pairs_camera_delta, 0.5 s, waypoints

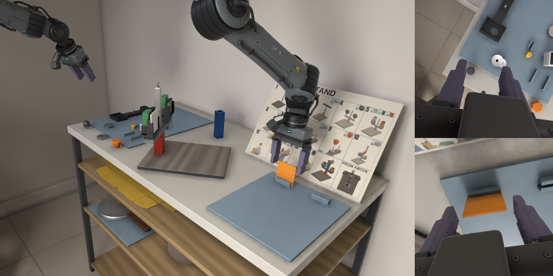R 236 77 957, -8 93 36, 69 31 -66, 81. L -468 -237 1252, 20 60 77, 89 21 -40, 48. Base. Camera 511, 4 -92 -39

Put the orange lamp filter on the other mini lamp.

R: position x=+0 y=+0 z=+0 rotation rx=+0.0 ry=-0.5 rz=-0.2 grip=-31 | base forward=+0 left=+0 turn_left=+0.0
